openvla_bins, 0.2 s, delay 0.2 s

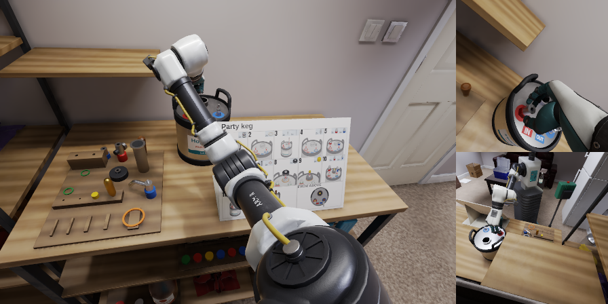R -132 -156 739, -6 75 65, -16 -65 74, 24, tips 15 28 124, 24 67 126, 7 67 126, -10 41 59, -21 40 53. Base. Head -56 38. Camera 609, 7 -75 -65

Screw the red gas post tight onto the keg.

129 127 128 134 72 79 51 128 131 128 128 125 128 128 125 127 128 128 133 128 127 131 128 128 128 128 128
